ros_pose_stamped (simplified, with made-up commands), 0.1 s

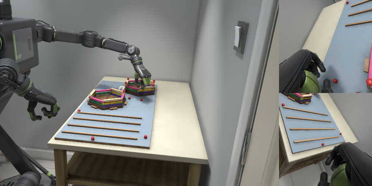R 353 -343 140, 0 0 -100, 76 65 0, 8, tips 18 30 107, 18 64 108, 7 43 74, -10 40 66, -21 39 60. L 631 252 85, -1 -1 -100, -71 71 0, 9, tips 18 -30 106, 17 -64 108, 7 -44 74, -10 -40 66, -22 -39 59. Base. Camera 760 -1135 557, -9 94 -34, 99 11 5
right_pose: {position: {x: 0.3529, y: -0.3426, z: 0.1396}, orientation: {x: 0.418, y: 0.908, z: 0.002, w: 0.002}}
right_gripper: {position: 0.0083}
right_thumb: {thumb_x: 0.0177, thumb_y: 0.0301, thumb_z: 0.1065}
right_index: {index_x: 0.0178, index_y: 0.0636, index_z: 0.1080}
right_middle: {middle_x: 0.0065, middle_y: 0.0433, middle_z: 0.0741}
right_ring: {ring_x: -0.0097, ring_y: 0.0399, ring_z: 0.0661}
right_little: {little_x: -0.0210, little_y: 0.0391, little_z: 0.0596}
left_pose: {position: {x: 0.6312, y: 0.2517, z: 0.0850}, orientation: {x: 0.382, y: -0.924, z: 0.002, w: 0.007}}
left_gripper: {position: 0.0087}
left_thumb: {thumb_x: 0.0176, thumb_y: -0.0301, thumb_z: 0.1064}
left_index: {index_x: 0.0175, index_y: -0.0642, index_z: 0.1083}
left_middle: {middle_x: 0.0065, middle_y: -0.0435, middle_z: 0.0739}
left_ring: {ring_x: -0.0099, ring_y: -0.0402, ring_z: 0.0659}
left_little: {little_x: -0.0217, little_y: -0.0388, little_z: 0.0593}
base: {forward: 0.0000, left: 0.0000, turn_left: 0.000}

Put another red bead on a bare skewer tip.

right_pose: {position: {x: 0.3520, y: -0.3427, z: 0.1398}, orientation: {x: 0.418, y: 0.908, z: 0.003, w: 0.002}}
right_gripper: {position: 0.0085}
right_thumb: {thumb_x: 0.0177, thumb_y: 0.0307, thumb_z: 0.1058}
right_index: {index_x: 0.0173, index_y: 0.0628, index_z: 0.1080}
right_middle: {middle_x: 0.0057, middle_y: 0.0433, middle_z: 0.0737}
right_little: {little_x: -0.0209, little_y: 0.0393, little_z: 0.0600}
left_pose: {position: {x: 0.6437, y: 0.2530, z: 0.0601}, orientation: {x: 0.383, y: -0.924, z: 0.001, w: 0.003}}
left_gripper: {position: 0.0092}
left_thumb: {thumb_x: 0.0181, thumb_y: -0.0307, thumb_z: 0.1058}
left_index: {index_x: 0.0173, index_y: -0.0642, index_z: 0.1084}
left_middle: {middle_x: 0.0065, middle_y: -0.0435, middle_z: 0.0740}
left_ring: {ring_x: -0.0099, ring_y: -0.0402, ring_z: 0.0656}
left_little: {little_x: -0.0215, little_y: -0.0388, little_z: 0.0594}
base: {forward: -0.0001, left: 0.0000, turn_left: 0.000}
